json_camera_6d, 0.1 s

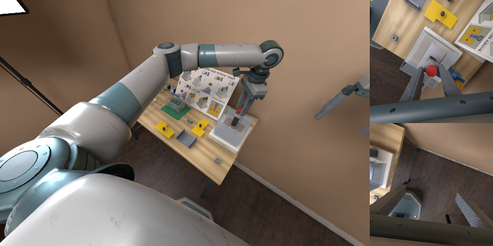R 576 -1 453, 0 63 78, 88 37 -30, 128. L 278 -65 612, 0 63 78, -4 -78 63, 38. Base. Head 28 51. Camera 669, 0 -63 -78
{"right": {"position": [0.576, -0.001, 0.453], "rotation": [0.473, -0.685, 0.555, 0.881, 0.366, -0.299], "gripper": 0.128}, "left": {"position": [0.278, -0.065, 0.612], "rotation": [-0.999, 0.036, -0.026, -0.045, -0.777, 0.628], "gripper": 0.038}, "base": [0.000, 0.000, 0.000], "head": [0.492, 0.887]}

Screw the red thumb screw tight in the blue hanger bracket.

{"right": {"position": [0.576, -0.001, 0.453], "rotation": [0.473, -0.685, 0.554, 0.881, 0.366, -0.300], "gripper": 0.128}, "left": {"position": [0.278, -0.065, 0.612], "rotation": [-0.941, 0.263, -0.212, -0.338, -0.731, 0.592], "gripper": 0.038}, "base": [0.000, 0.000, 0.000], "head": [0.492, 0.887]}
